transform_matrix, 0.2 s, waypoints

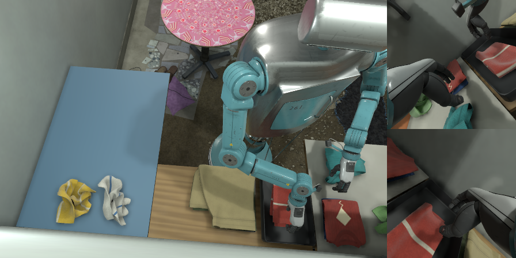R 464 -80 105, -2 1 -100, 95 -31 -2, 52, tips 15 13 124, 21 80 126, 4 81 125. L 378 159 143, 16 -5 -98, -93 32 -17, 48, tips 15 -15 125, 21 -78 126, 4 -78 126. Base. Camera 421 -515 1213, -38 13 -92, 27 96 2
right matrix: 0.312 0.950 -0.021 0.464 0.950 -0.312 0.006 -0.080 -0.001 -0.022 -1.000 0.105; gripper: 0.052; thumb: 0.015 0.013 0.124; index: 0.021 0.080 0.126; middle: 0.004 0.081 0.125
left matrix: -0.324 -0.931 0.165 0.378 -0.946 0.320 -0.054 0.159 -0.002 -0.174 -0.985 0.143; gripper: 0.048; thumb: 0.015 -0.015 0.125; index: 0.021 -0.078 0.126; middle: 0.004 -0.078 0.126
base: 0.000 0.000 0.000

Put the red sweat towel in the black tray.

right matrix: 0.322 0.946 -0.042 0.470 0.947 -0.322 0.014 -0.086 0.000 -0.044 -0.999 0.080; index: 0.021 0.081 0.126
